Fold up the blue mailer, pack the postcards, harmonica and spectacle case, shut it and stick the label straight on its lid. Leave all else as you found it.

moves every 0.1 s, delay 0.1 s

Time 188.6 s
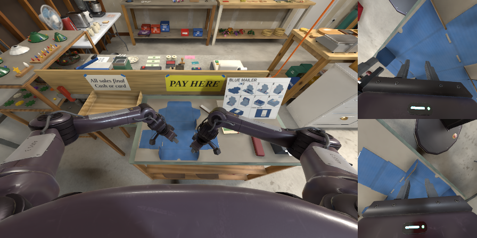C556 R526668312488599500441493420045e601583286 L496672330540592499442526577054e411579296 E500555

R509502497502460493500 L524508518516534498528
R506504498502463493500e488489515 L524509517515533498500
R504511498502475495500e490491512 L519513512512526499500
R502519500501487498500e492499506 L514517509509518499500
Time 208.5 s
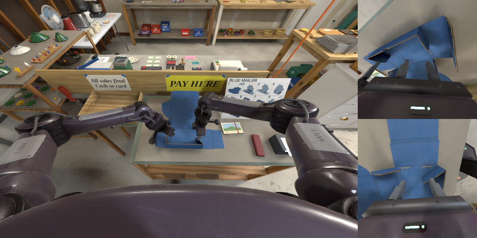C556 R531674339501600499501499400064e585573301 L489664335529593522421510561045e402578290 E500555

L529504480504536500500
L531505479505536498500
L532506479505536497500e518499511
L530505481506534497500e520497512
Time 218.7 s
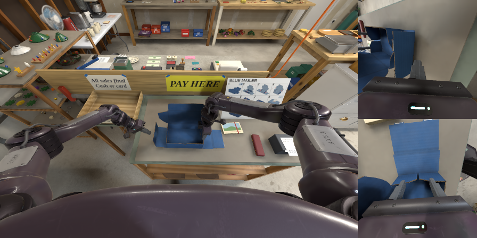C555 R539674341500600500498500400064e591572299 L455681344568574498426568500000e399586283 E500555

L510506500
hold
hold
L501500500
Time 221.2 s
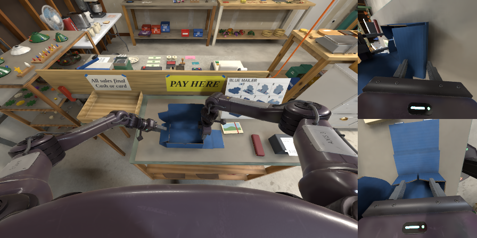C555 R539674341500600500498500400064e591573299 L477672347572568513431570516050e396588279 E500555

L506498499
hold
hold
L511500499500498510503
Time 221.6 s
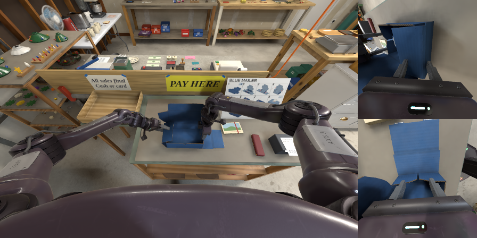C555 R539674341500600500498500400064e591572299 L479672347570571513428568516050e397588279 E500555

L519502498500496521510
L519506497500495526500
L512512497501494529500
L507517500506493529500e534501524
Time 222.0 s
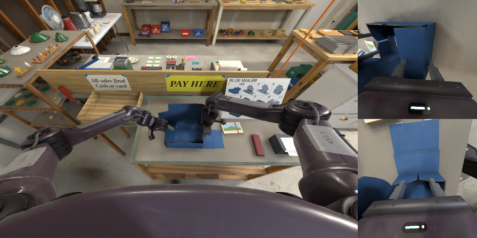C555 R539674341500600501497501400064e591573299 L485674346544588517410543511060e405588287 E500555

L504520502511492528490
L498520502516492523500
L493519501519494516460
L489517499518497508500
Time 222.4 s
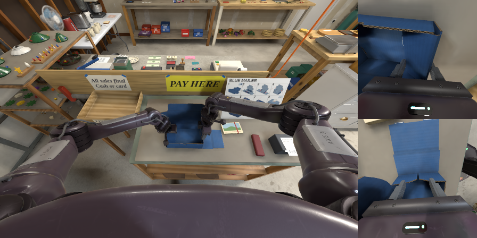C555 R539674341499600500497500400064e591573299 L486681346509593534400508505060e414590291 E500555

L489512498514499503460
L493506499507499501468
L500503499502500500500
hold
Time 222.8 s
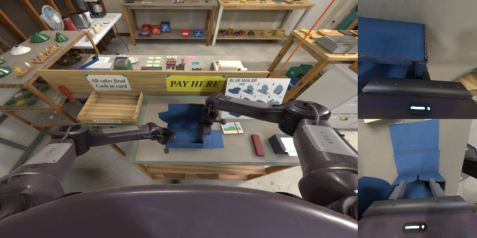C555 R540674341500600500497500400064e591573299 L482685347501585552400500502009e413591290 E500555

hold
hold
L504502500500500500507
L504503500
L504506500
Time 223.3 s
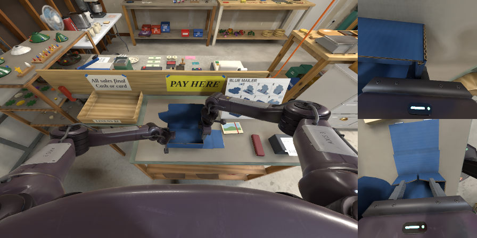C555 R539674341500600500497500400064e591573299 L482685347501585553400500502008e412591290 E500555

L503510499e506501503
L503513499
L502516499
L502517499
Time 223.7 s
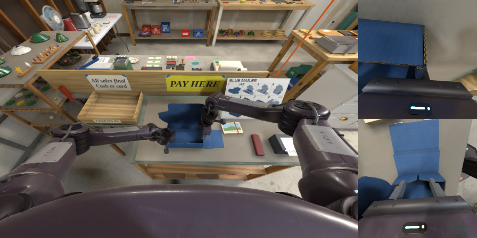C555 R539674341500600500497500400064e591573300 L482687347501585553400500502009e413591291 E500555

L502518499499500500507
L501518499
hold
hold
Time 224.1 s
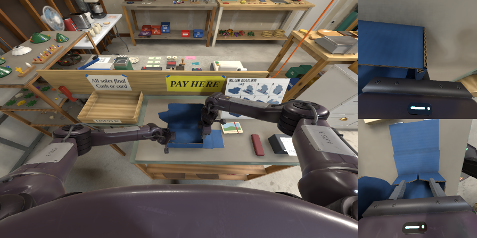C555 R539674342500600501497500400064e590573300 L482688348501586552400500502009e414592292 E500555

L501519499
L501521499
hold
L502520500502500500500
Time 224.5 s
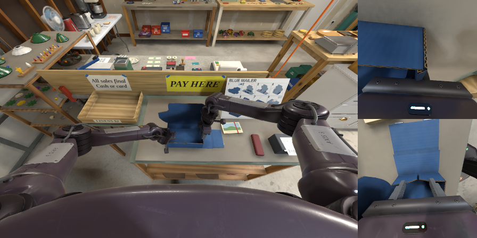C555 R539674342500600501497501400064e590573301 L482688348501586551400500502009e414592292 E500555

hold
hold
L501514500502500500508
L501508500
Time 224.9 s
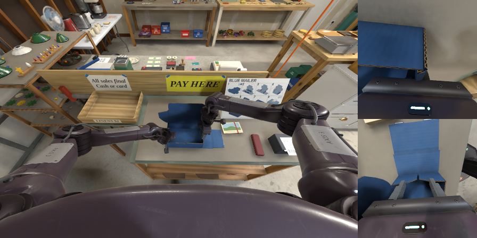C555 R539674342500600500498500400064e590573300 L482688348501586551400500502009e414592291 E500555

L502501500
L502496500
L502495500
hold
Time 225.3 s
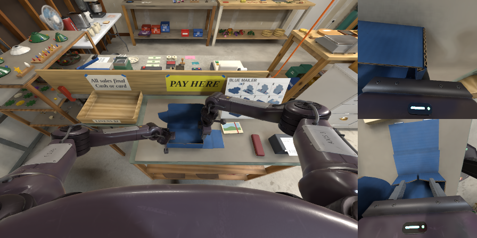C555 R539674341500600500498500400064e591572299 L481687346501586551400500502009e413592289 E500555

hold
hold
hold
hold
L502504500e503498503
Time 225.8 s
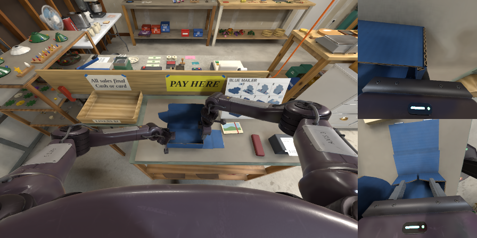C555 R539674341500600500498500400064e591572299 L481687346501586551400499502009e412592289 E500555

L502510500
L502514500
L501518500
L501519500
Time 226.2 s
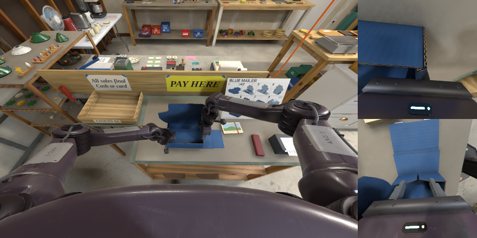C555 R539674342500600501498501400064e591573300 L482688347501586552400500502009e414592291 E500555

hold
hold
R503494498499504500497 L501514500502500500507
R507482498499510501500 L501511500
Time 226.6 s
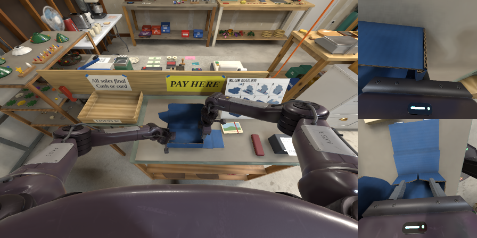C555 R539674342500600500497500400064e591573300 L482688347501586551400500502009e414592291 E500555

R517483501499521502500 L501508500
R526492499499531502500 L501505500
R530498498499535502497 L502504500
R531500499499535502500
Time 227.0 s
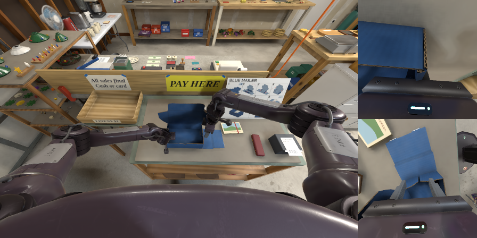C555 R546669340498600499467498405061e598571295 L481688346501586551400500502009e413591289 E500555

R532503499499535502497 L501504500503499500500
R533505500500536501500e516500486
R536509501499536500497
R538513502499535499500
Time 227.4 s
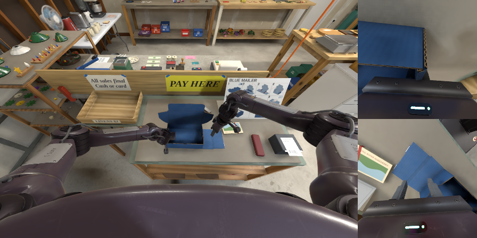C556 R560670340495600500423496437055e606572287 L481688346502586550400500503009e412591289 E500555

R538515503499535498497
R536516502499534498500
R527519501499527499497
R517522501500518499500
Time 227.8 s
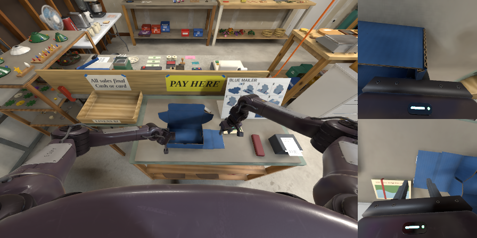C556 R578677341498600500400498491046e610576282 L481688346502586550400500503009e412591289 E500555

R506525500500508500497
R499526500500502500500
R498516499500500499497
R498505499
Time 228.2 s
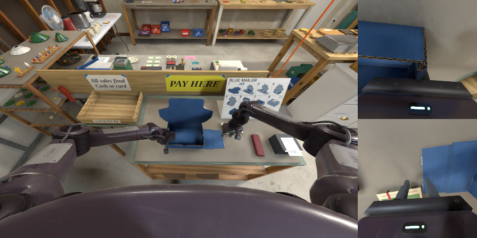C556 R580688342498600500400498502040e606580283 L481687346501586550400500502009e412591289 E500555

R499500500501500500497
hold
R500499499500500500497
hold
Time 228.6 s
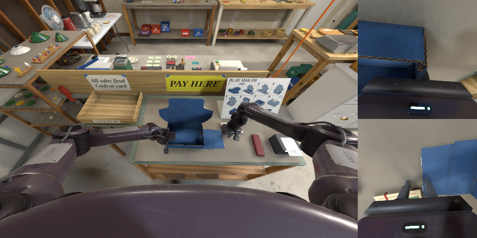C556 R580688342498600501400498502034e606580283 L481687346501586550400500502009e412591289 E500555

R500499500500500500497
hold
R499499499500500500497
hold
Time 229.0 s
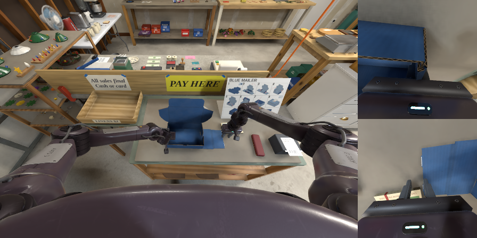C556 R581688342498600500400498503028e606580283 L481687346501586550400500502009e412591289 E500555

R500500499500500500497
hold
R499500500500500500497
hold
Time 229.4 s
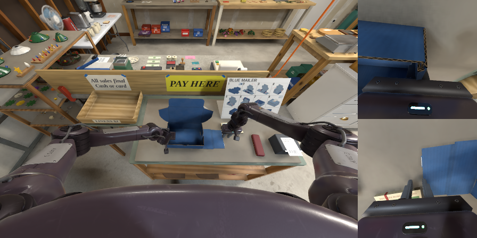C556 R581688342498600500400498503022e606580283 L481687346501586550400500502009e412591289 E500555

R499499499500500500497
R500499499
R500499499500500500497
hold
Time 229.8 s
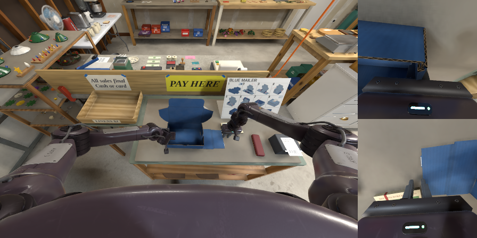C556 R580688342498600500400498503016e606580283 L481687346501586551400500502009e412591289 E500555

R499500500500500500497
hold
R500499499500500500497
R500499499
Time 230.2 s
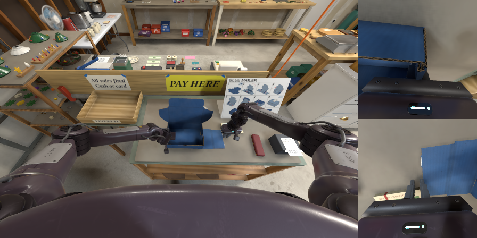C556 R580688342498600500400498503010e606580283 L481687346501586551400500502009e412591289 E500555

R500500499500500500497
hold
R499499499500500500495
R499499500
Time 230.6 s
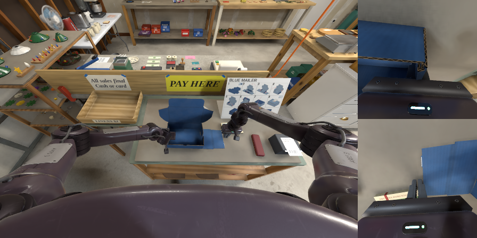C556 R581688342498600500400498503000e606580283 L481687346501586551400500502009e412591289 E500555

hold
hold
hold
hold
hold
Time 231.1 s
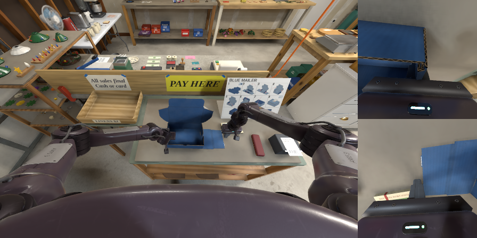C556 R580688342498600500400498503000e606580283 L481687346501586551400500502009e412592289 E500555

R498499499
hold
hold
R498504498500499499500
R496507497500499498500
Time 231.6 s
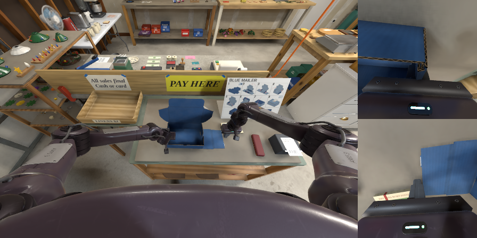C556 R580688342498600500400498502000e606581283 L481687346501586551400500502009e412592289 E500555

R493505498500500498500
R492501499500500501500
R494495499500500512500e506496496
R493490499500500524500
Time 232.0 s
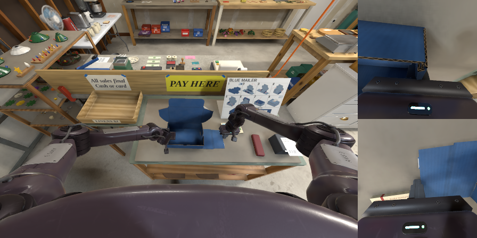C556 R578690341499600500400499502000e605582283 L481687346501586551400500502009e412592289 E500555

R491488499501500530500
R489488499501499532500
R485487499501499532500
R480485499501499530500
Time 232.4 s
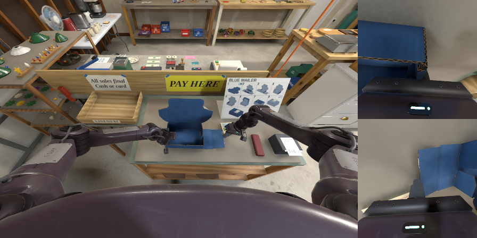C555 R576686341455589501411455502000e609582278 L481688346501586551400500502009e411591289 E500555

R474482500501499525500
R469482500501499519500
R467489500500500512500
R467499500501500507532
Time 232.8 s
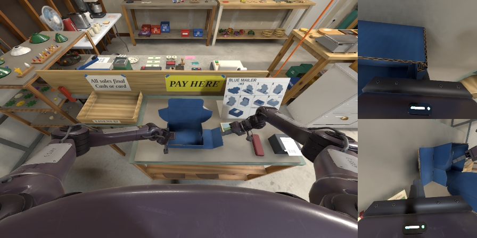C555 R569678342428570502430428501000e607584280 L481688346501586551400500502009e411592290 E500555

R470507501503499504500
R476508502505500503540
R476500503509500502540
R474489504511500502527
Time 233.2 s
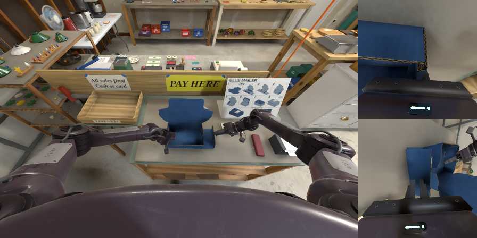C556 R558680343424565505435424497025e607588276 L481688346501586551400500502009e412592289 E500555

R474483504510500500500e512498486
R473484503508500498506
R467487501505500495500
R462492499502501492500
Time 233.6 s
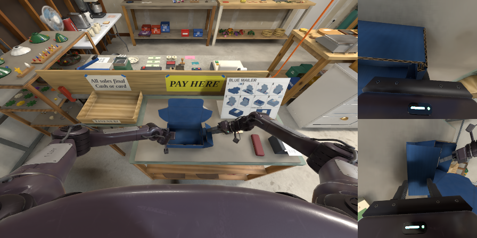C555 R549673345427566515432428487051e612586271 L480688346500586551400500501009e411592290 E500555

R461500498500503486500
R468504499499505480500
R482505499499506475500
R490510498500506472509
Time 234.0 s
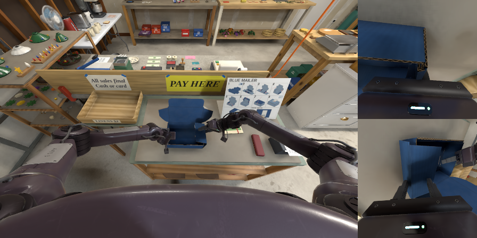C556 R536672345447583519415448491051e609587274 L482688346501586551400500502009e413592289 E500555

R495516499504507471500
R498520501509507472500e475509519
R502522501514507477495e483509509
R507519501518506483460e494508499
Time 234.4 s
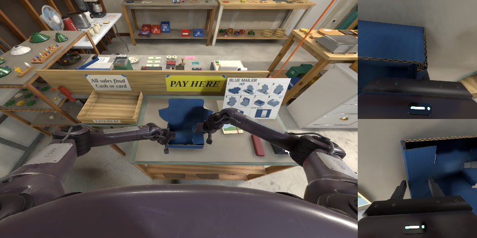C556 R533679345487594531401487498060e601591280 L482688346501586551400500502009e413592289 E500555

R512516498517504490500
R515512498514502495460
R510506498508500499460
hold
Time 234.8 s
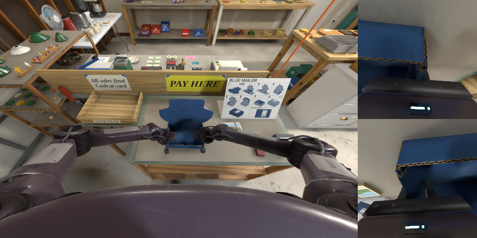C555 R537685345502585553400500503021e603591278 L482688346501586551400500502009e413592290 E500555

hold
hold
hold
hold
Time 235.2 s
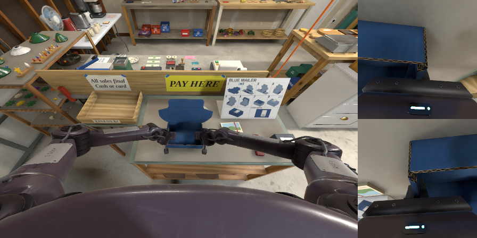C555 R538685345502585553400500502008e603591278 L481688346501586551400500502009e412592290 E500555

hold
hold
R495503499
R495503499499499500508
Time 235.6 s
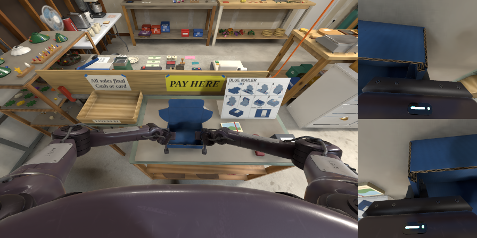C555 R538685345502585553400500502008e603591278 L481688346501586551400500502009e412592290 E500555

hold
hold
R496506499
R496510499
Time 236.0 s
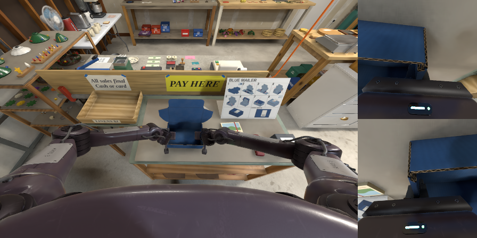C555 R538685345502585553400500502009e603591278 L481688346501586551400500502009e412592290 E500555

R496514499
R497517498499499501508
R497517498
R498518498
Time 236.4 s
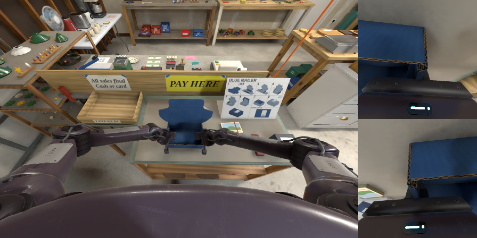C555 R539687346502585553400500503010e602592278 L481688347501586551400500502009e413592290 E500555

R498517499
R498516499501499500500
hold
hold
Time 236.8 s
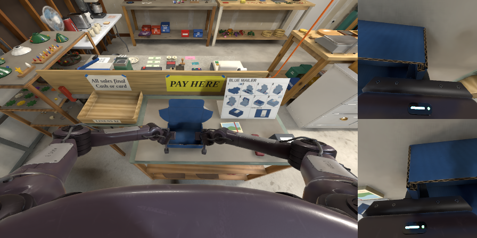C555 R539688346502586551400500503010e602593279 L482688347501586551400500502009e413592291 E500555

hold
R498510499 L500508500
R498506499 L501511500502500500500
R498501500 L501514500
